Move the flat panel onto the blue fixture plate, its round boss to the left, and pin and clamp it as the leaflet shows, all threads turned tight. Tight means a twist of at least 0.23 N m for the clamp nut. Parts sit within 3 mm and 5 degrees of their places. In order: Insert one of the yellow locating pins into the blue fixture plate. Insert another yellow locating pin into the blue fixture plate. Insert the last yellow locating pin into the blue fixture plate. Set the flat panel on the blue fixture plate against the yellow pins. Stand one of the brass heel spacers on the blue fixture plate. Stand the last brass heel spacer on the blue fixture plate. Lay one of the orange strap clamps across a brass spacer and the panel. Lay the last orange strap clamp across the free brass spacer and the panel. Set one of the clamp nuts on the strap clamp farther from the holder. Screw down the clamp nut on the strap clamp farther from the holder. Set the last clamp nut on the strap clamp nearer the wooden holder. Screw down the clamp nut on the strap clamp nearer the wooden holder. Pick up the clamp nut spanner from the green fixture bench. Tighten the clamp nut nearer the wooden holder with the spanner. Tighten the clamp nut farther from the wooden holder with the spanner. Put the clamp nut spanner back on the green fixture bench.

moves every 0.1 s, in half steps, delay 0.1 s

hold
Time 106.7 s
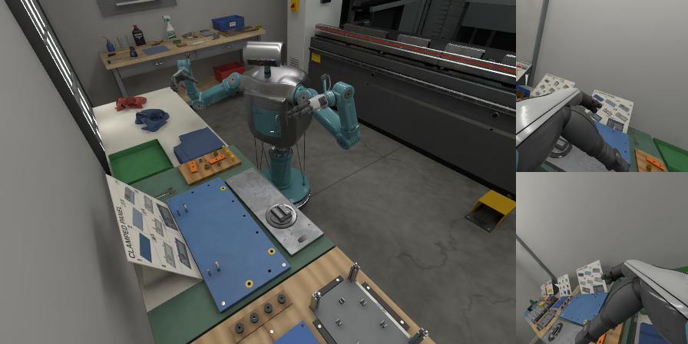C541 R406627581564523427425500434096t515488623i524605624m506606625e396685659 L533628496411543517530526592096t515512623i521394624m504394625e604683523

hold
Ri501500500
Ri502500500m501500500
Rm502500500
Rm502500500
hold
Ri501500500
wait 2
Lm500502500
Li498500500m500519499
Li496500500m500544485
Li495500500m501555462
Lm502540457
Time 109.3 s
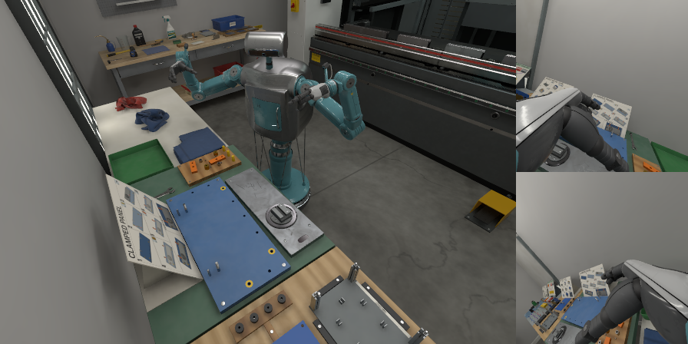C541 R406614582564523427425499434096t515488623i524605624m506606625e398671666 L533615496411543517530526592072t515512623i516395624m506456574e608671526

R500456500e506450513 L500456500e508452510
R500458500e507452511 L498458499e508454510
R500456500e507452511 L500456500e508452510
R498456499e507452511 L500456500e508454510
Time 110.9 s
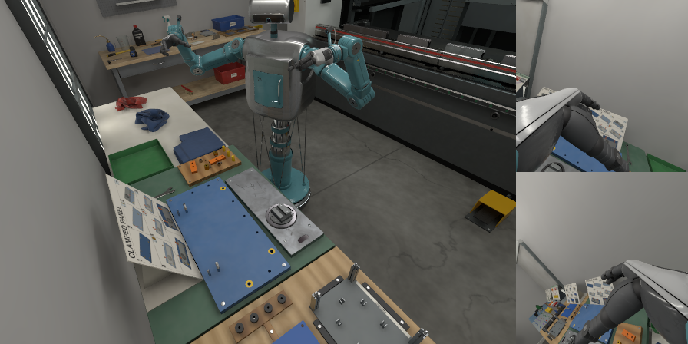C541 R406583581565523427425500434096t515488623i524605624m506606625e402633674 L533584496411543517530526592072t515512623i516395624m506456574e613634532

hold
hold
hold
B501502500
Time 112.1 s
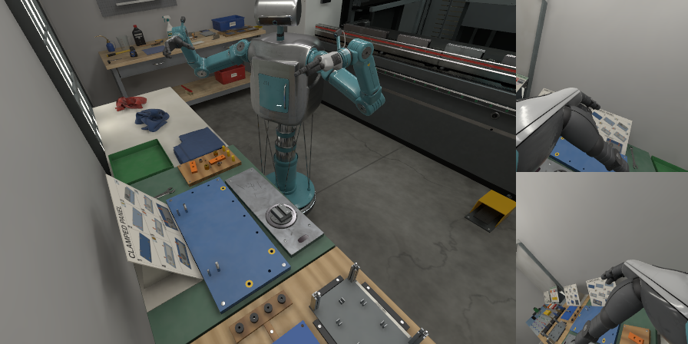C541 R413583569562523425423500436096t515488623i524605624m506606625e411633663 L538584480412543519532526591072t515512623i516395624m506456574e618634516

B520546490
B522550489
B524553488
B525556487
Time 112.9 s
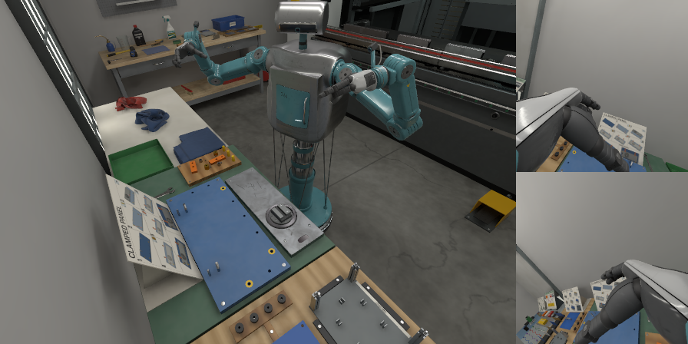C541 R434583529556523421418500442096t515488623i524605624m506606625e441633622 L552584431413543526540526588072t515512623i516395624m506456574e635634458

B529565485
B529566485
B530567485
B530566485
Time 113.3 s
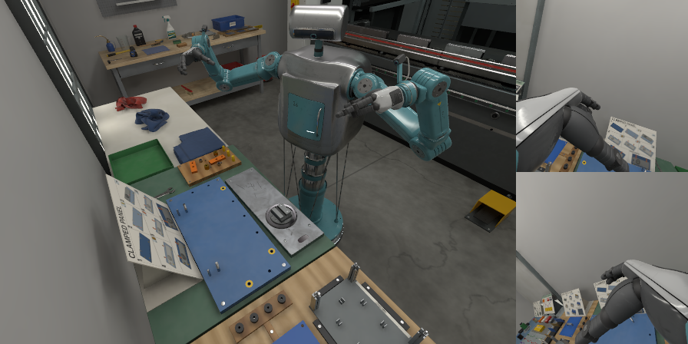C541 R444583509553523418416500446096t515488623i524605624m506606625e452633604 L557584406415543530543526586072t515512623i516395624m506456574e641634434

B529565486
B528564486
B528563486
B527560486
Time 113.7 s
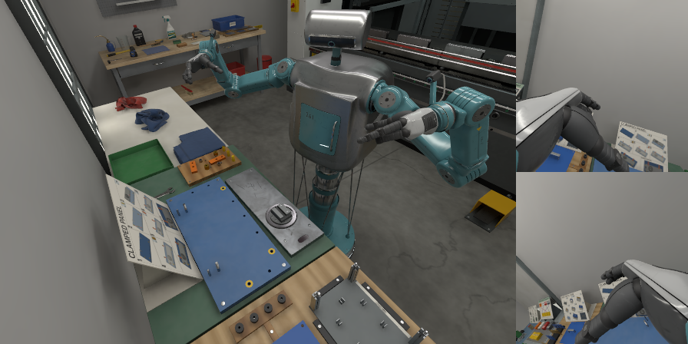C541 R455583483549523416414500450096t515488623i524605624m506606625e469633574 L563584373416543534547526584072t515512623i516395624m506456574e648634393

B526558487
B525555488
B523552488
B521548489
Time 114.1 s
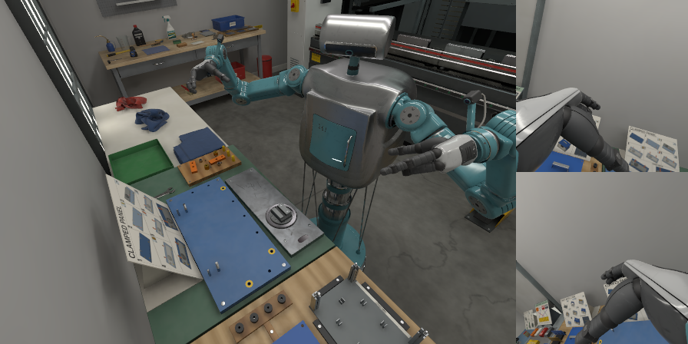C541 R461583464546523414412500453096t515488623i524605624m506606625e478633558 L565584351417543537550526582072t515512623i516395624m506456574e651634372

B520545490
B518541491
B516536492
B514531493
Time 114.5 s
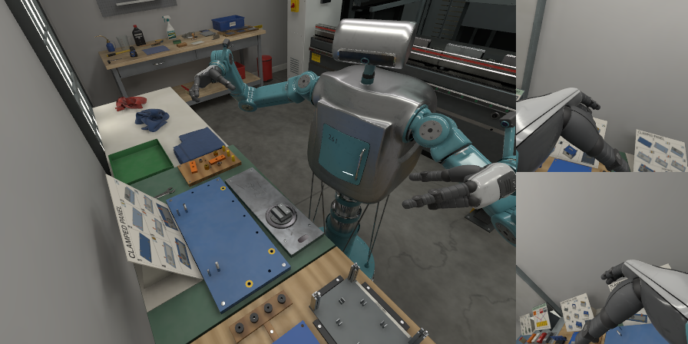C541 R466583448543523413410500455096t515488623i524605624m506606625e486633540 L567584332418542539553526581072t515512623i516395624m506456574e654634349

B511526494
B509521495
B507516496
B505511497
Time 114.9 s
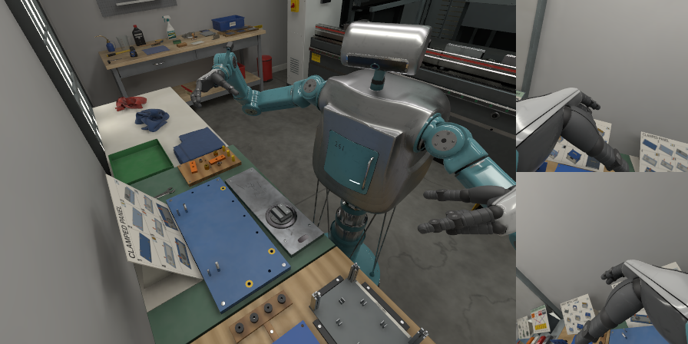C541 R469583439542523412410500457096t515488623i524605624m506606625e491633530 L568584321419542541554526580072t515512623i516395624m506456574e655634335

B502506499
hold
hold
hold
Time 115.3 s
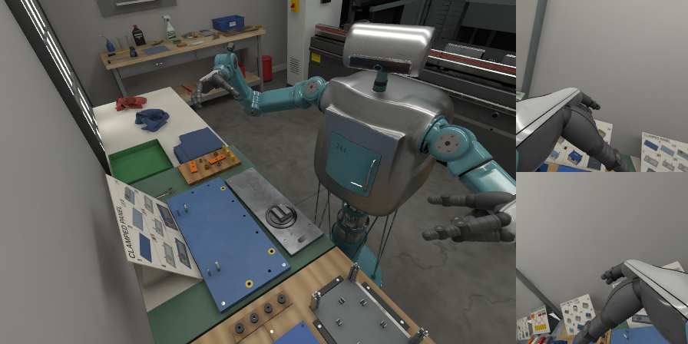C541 R470583437542523412410500457096t515488623i524605624m506606625e492633527 L568584319419542541554526580072t515512623i516395624m506456574e655634332

hold
hold
hold
hold
R500502500i500498501 L497502501
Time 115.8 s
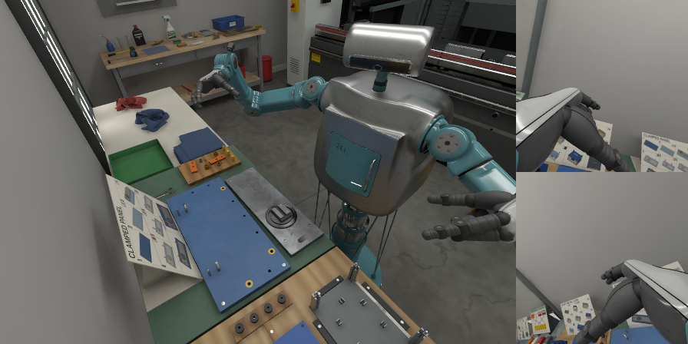C541 R469583437542523412410500457096t515488623i524605624m506606625e492633527 L568584319419542541554526580072t515512623i516395624m506456574e655634332

R495512501502502501500t500505501i500491501m500494500 L489508503499500497500t500494501i500505501
R487524502505504503500t500511501i500486501m500488500 L478516506499502495500t500489501i500511501
R475548506509508508500t500512501i500488500m500488500 L455530513496504491500t500488501i500512501
R467574513513510510500t500513500i500490500m500488500 L434548521497506486500t500487500i500513500
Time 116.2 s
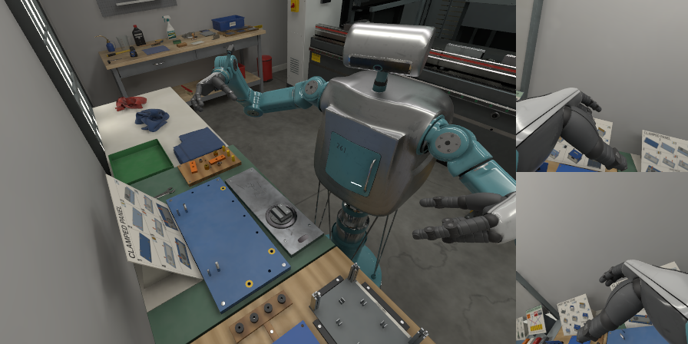C541 R468586437539525412409499459085t515496624i524593626m506598625e493633528 L565586320421545541556525579059t515504624i516403625m506456574e655633332

R458602524519514511500t500512500i500489500m500488500 L418572533492508482500t500488500i500512500
R453618532524518514500t500512500i500489500m500488500 L410592542490508478500t500495500i500505500
R455628541529518515500t500512500i500489500m500488500 L412606550488510477500t501483499i501517499m500500497
R460632551531518514500t500511500i500488500m500488500 L421614555487514476500t500496500i500502500m500500499
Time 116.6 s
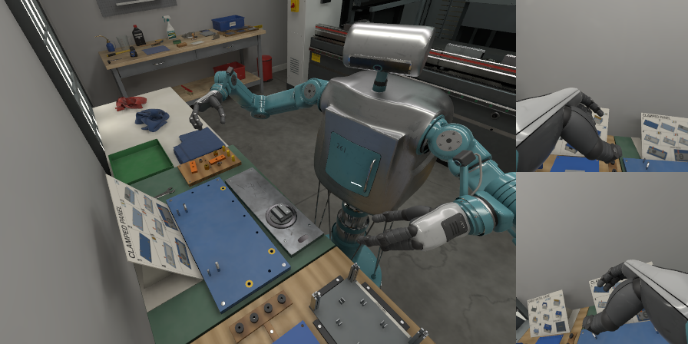C541 R458609443527541413405496469056t515511624i524580626m506583625e500641533 L548603327431558543564521574041t515492624i516415625m506456574e651631330

R468630562535518512500t500510500i500493500m500488500 L435624562487516476500t500488499i500511499m500500499
R475626569538516511500t500509500i500494500m500495500 L450628564487516476500t499504500i499494500m500500502
R483622579541514510500t500503500m500495500 L469632568488516477500
R489620584541514510500t500503500i500497500 L483632567488518477500m500500501
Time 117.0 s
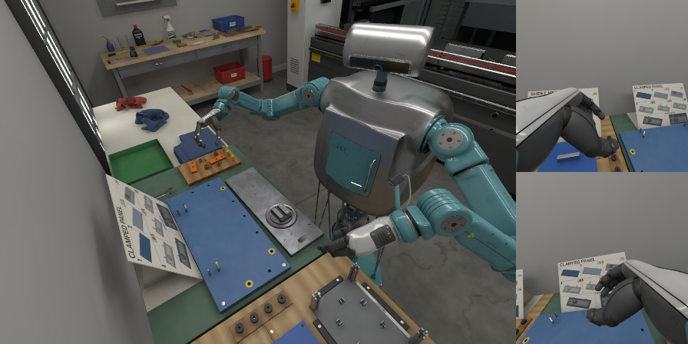C541 R451637457512563424402494479033t515523625i524570626m506571625e511648540 L536630340447573543575516565030t515484624i515422625m506456574e642638330

R498612594542514508500t500502499i500497499m500497499 L501630566490520478500
R503606600545512506500t500508499i499495499m500496499 L514624562492520479500
R511598607548510505500t500501500i500501500m501500500 L526608555492518482500
R517590612549508504500i500502500 L529590545496514484500
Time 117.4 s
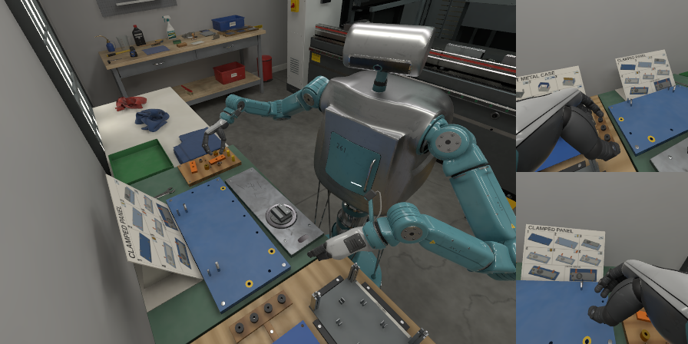C541 R451661478502584446401494486024t515527624i523566625m506567625e525653547 L537657354465583544585507553036t515488624i515418625m506456574e641646334

R523578614547506503500 L530570536498512487500
R526568613547504500500m500501500 L525554529499510490500
R525554603542504500500 L519536518500506493500
R526540590538502499500 L512522512500504496500
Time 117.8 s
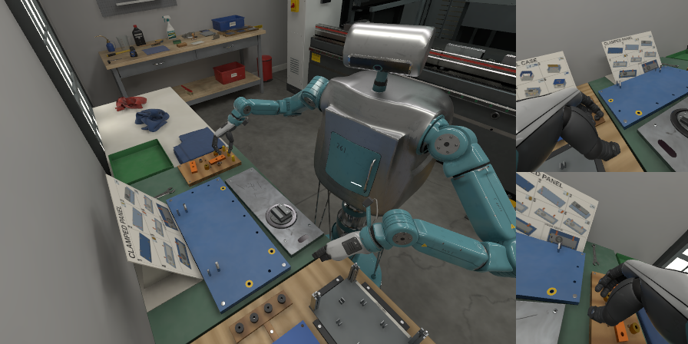C541 R455677503499597476401496488028t515525624i524568625m507568625e538653553 L543671361476586545589501546036t515488624i515418625m506456574e646649337

R523528572532502498500 L506510506
R517518557524502498500
R511512539517500499500
R509506524510500499500
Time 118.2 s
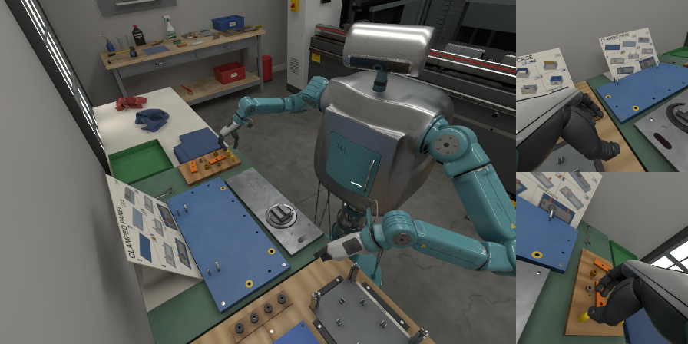C541 R459683518500600497401499489028t515525624i524568625m507569625e546651556 L545673362478586545590500544036t515488624i515418625m506456574e647649337

R505502512
hold
hold
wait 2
Re500512493
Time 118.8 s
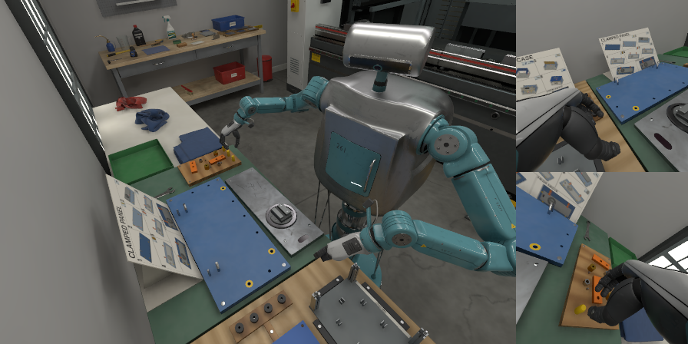C541 R460683520500600499401500489028t515525624i524568625m507569625e547650557 L545673362478586545590500544036t515488624i515418625m506456574e647649337

Re500534477
Re500550461
Re498554452
R500502500e496554451
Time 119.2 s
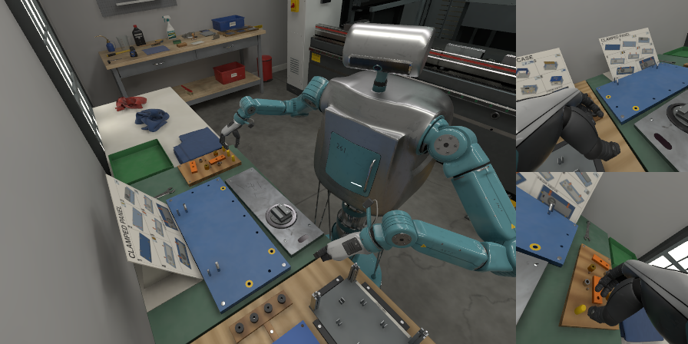C541 R460683520500600499401500489028t515525624i524568625m507569625e548656553 L544673362478586545590500544036t515488624i515418625m506456574e647649337

Re495544457
hold
hold
R500500500
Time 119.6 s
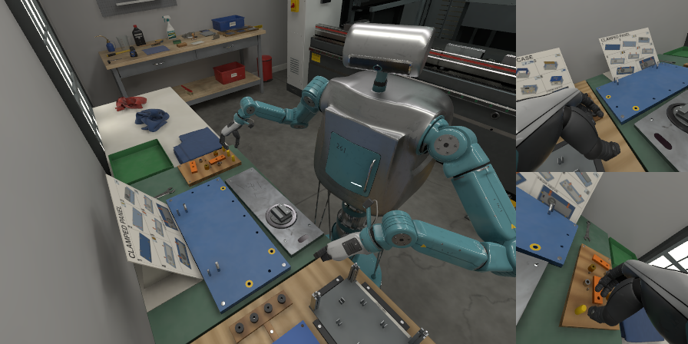C541 R460683520500600499401500489028t515525624i524568625m507569625e547664545 L544673362478586545590500544036t515488624i515418625m506456574e647649337

hold
hold
R500508500
R502518501
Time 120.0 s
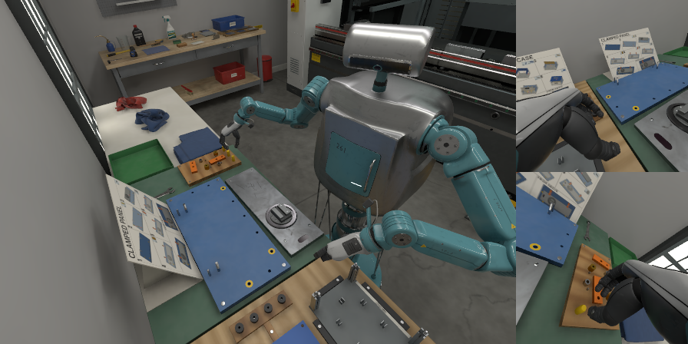C541 R460683520500600499401500489028t515525624i524568625m507569625e547664545 L544673362478586545590500544036t515488624i515418625m506456574e647649337

R503532502503498499500
R503544502
R502548501
R500544500
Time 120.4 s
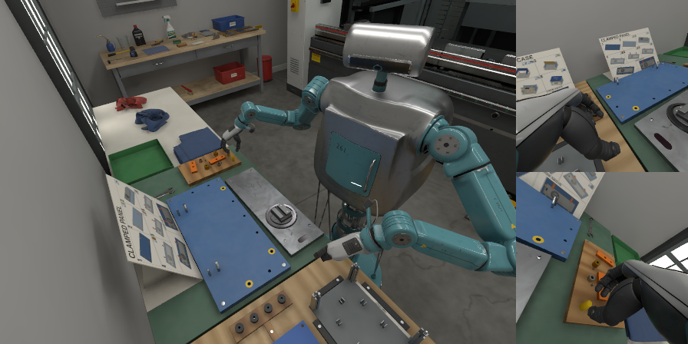C541 R461691521500600501401500488028t515525624i524568625m507569625e549666544 L545673362478586545590500544036t515488624i515418625m506456574e647649337

R500540500
R499534502t500503500i500499500m500498500
R502526501t500505500i500496500m500495500
R500516500
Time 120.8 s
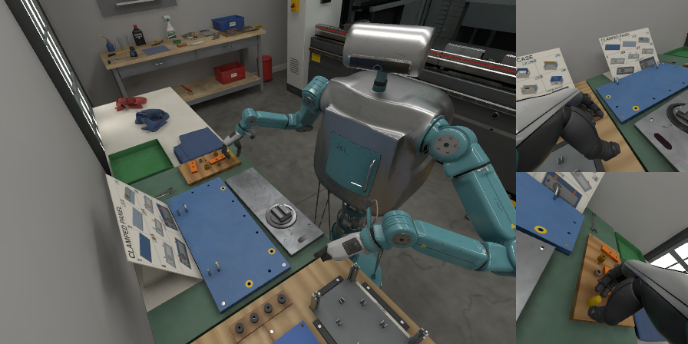C541 R461699521500600501401500488026t515527624i524568625m507568625e552668542 L544673362478586545590500544036t515488624i515418625m506456574e647649337

R500508500t500504500i500496500m500495500
Rt500504500i500496500m500495500
Ri500496500m500495500
Rt500504500i500496500m500495500
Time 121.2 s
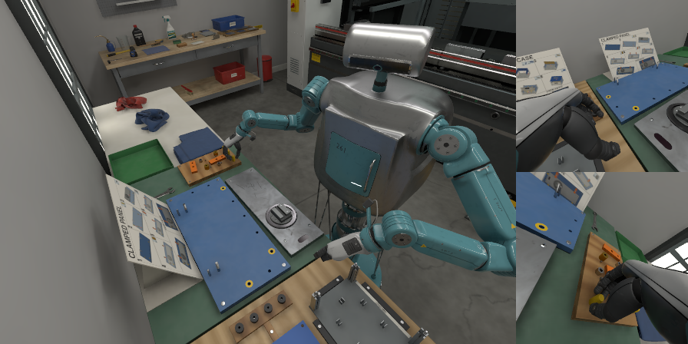C541 R461700521500600501401500488015t515532624i524563625m507561625e553668541 L544673362478586545590500544036t515488624i515418625m506456574e647649337

Rt500504500i500496500m500495500
Rt500499500i500496500m499500500
Ri500495500
Rt500508498i499498499m499495498
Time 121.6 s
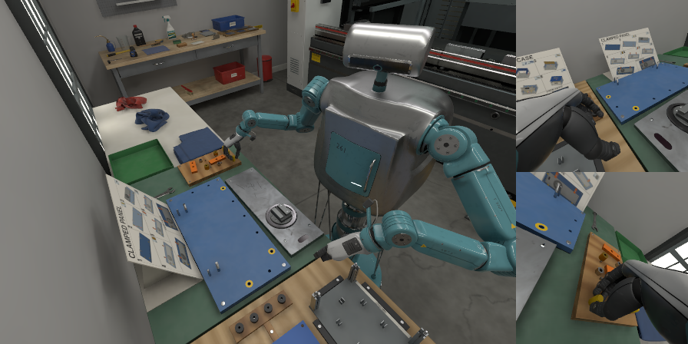C541 R461700521500600501401500488012t515532625i524558626m506559626e553668541 L544673362478586545590500544036t515488624i515418625m506456574e647649337

Rt501515495i499497498m500492497
R500494500t501512497i499498499m500494498
R500484500t501512496i499496498m500494497
R499470497t501513496i499494498m500492497
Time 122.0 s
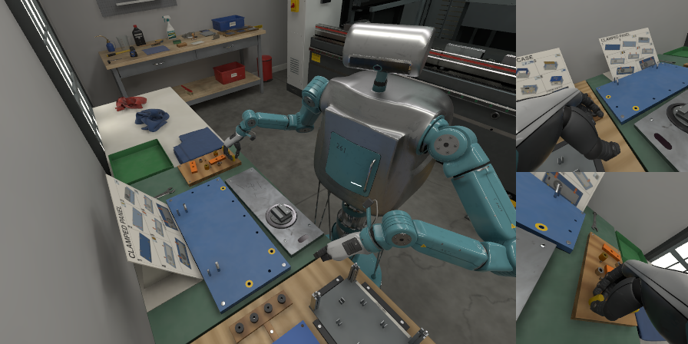C541 R461700521500600501401500488008t516535624i524559625m506558626e553668541 L544673362478586545590500544036t515488624i515418625m506456574e647649337

R501458494500498500500
R504456474498496499500t501514495m499492496
R508462444496494500500t501516495i499493498m499491496
R510472413491490499500t501517494i498492497m499490495
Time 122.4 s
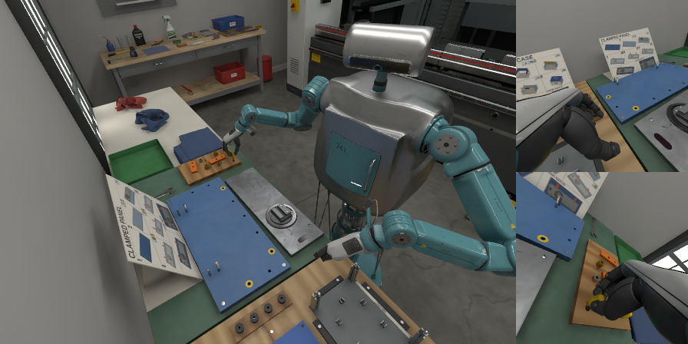C541 R461692517500600500401500487008t516536624i524558625m506558626e550667543 L545673362478586545590500544036t515488624i515418625m506456574e647649337

R512478391488488497500t501518493
R514484378481484496500m500489495
R515488374477482496500
R516492372474480494500
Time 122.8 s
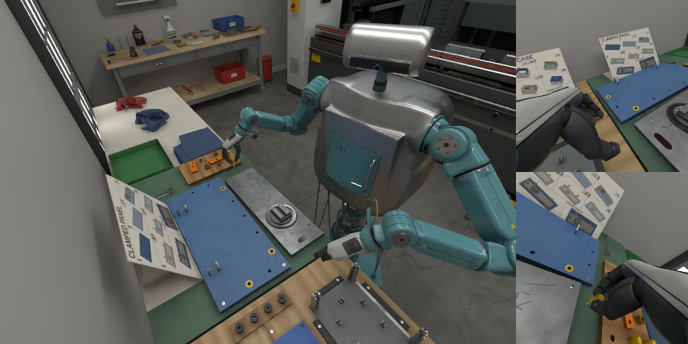C541 R464687494502599490403500477007t516536624i524558625m506558626e544669538 L544673362478586545590500544036t515488624i515418625m506456574e647649337

R514494371470478492500e468524448
R513496373469478489500e468524441
R513498373471476490500
R514500371477476491500
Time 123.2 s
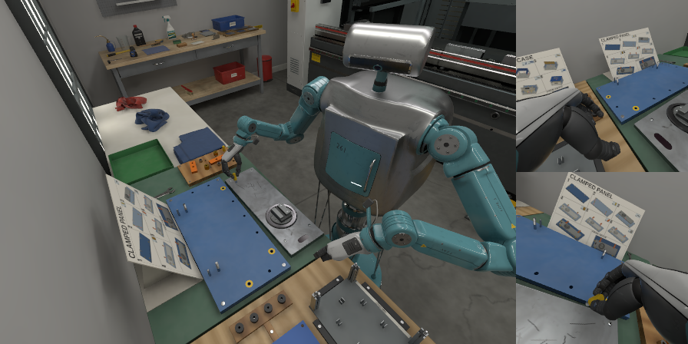C541 R467686466512595471407500462007t516536624i524558625m507558626e537674528 L544673362478586545590500544036t515488624i515418625m506456574e647649337

R513500368484476493500
R513500368489474496500
R513500368496474500500t500517494m499489494
R516500368504476505500
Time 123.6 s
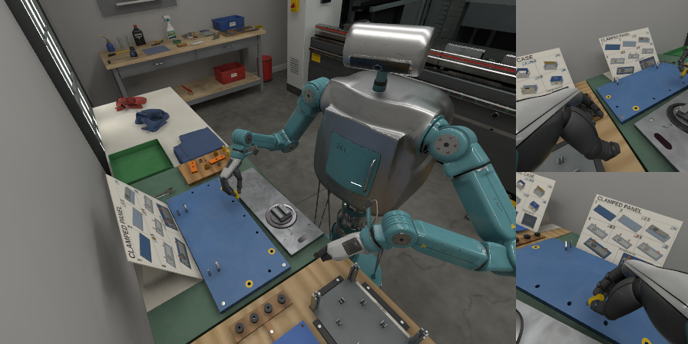C541 R471686438522591465416500446007t516536624i524558625m507558626e528676514 L544673362478586545590500544036t515488624i515418625m506456574e647649337

R517500366513476510500e457494400
R518500364517476515500
R519502362519476518500
R518502364518478520500
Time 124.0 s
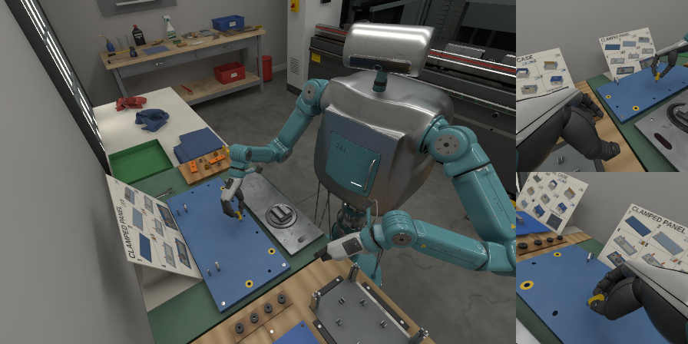C541 R475687407519596480428500430007t516536624i524558625m506558626e517673488 L544673362478586545590500544036t515488624i515418625m506456574e647649337

R518504364517478522500e462456403
R520506365517480522500e452438413
R519510370514482520500e459432413
R515510381509486517500e484440409
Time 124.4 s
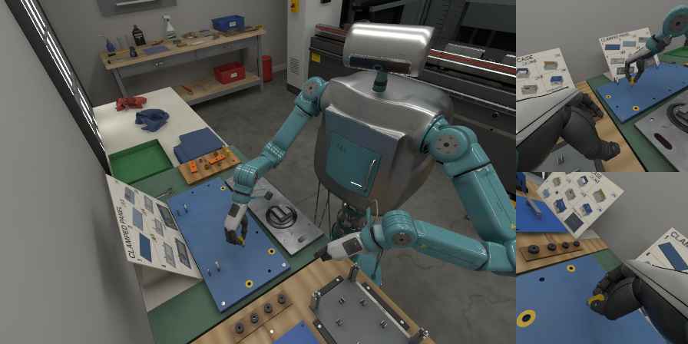C541 R478688383508599494438500421007t516536624i524558625m506558626e510665473 L544673362478586545590500545036t515488624i515418625m506456574e647649337

R513512396505488512500
R512512414503490507500
R510514432501492505500 L500500500
R506514450e508470458
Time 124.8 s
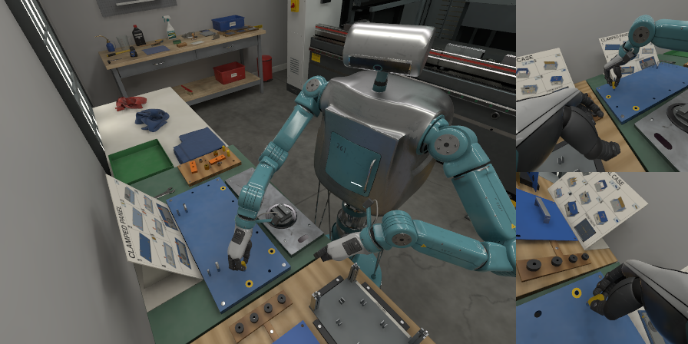C541 R480690362501600499445500416007t516536624i524558625m506558626e510654455 L545673362478586545590500544036t515488624i515418625m506456574e647649337

R504512470499498502500e500476477
R500508484
Rt499514495i499494498m499490495
Rt499511497i499495499m500491496
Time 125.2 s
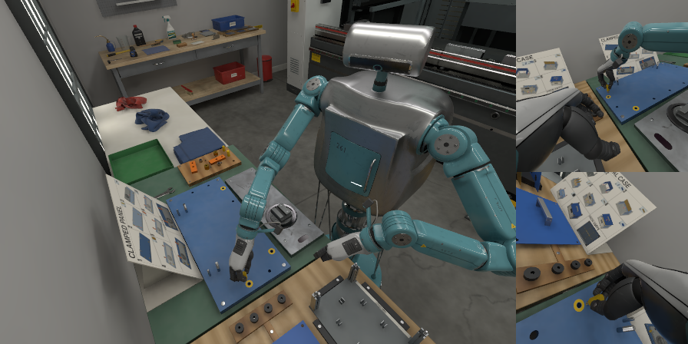C541 R481692356500600499446500416007t516536624i524558625m506558625e511648448 L544673362478586545590500544036t515488624i515418625m506456574e647649337

hold
Rt499511496
Rt499512496i499496498
hold
